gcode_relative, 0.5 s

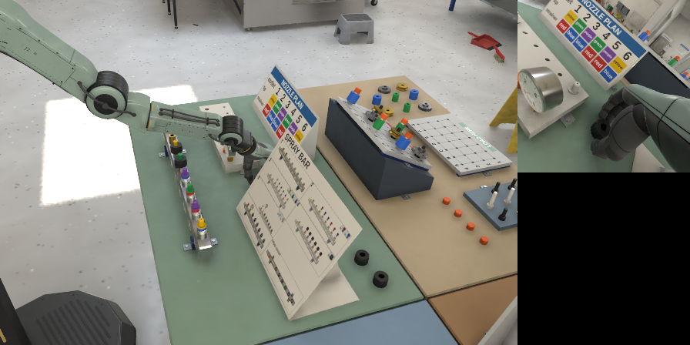R 714 -308 24, 0 0 -100, 100 -10 0, 46, tips 20 24 148, 30 89 150, 8 88 150, -13 49 80. Base. Camera -103 -1203 977, 53 59 -61, 76 -65 3

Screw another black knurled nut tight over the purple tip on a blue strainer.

G91 G1 X-0.3 Y-0.1 Z-0.6 A0.0 B0.0 C0.0 S32.5
M100 (thumb) -0.1 5.3 0.1
M100 (index) 0.1 -5.4 0.0
M100 (middle) -0.1 -8.9 0.0
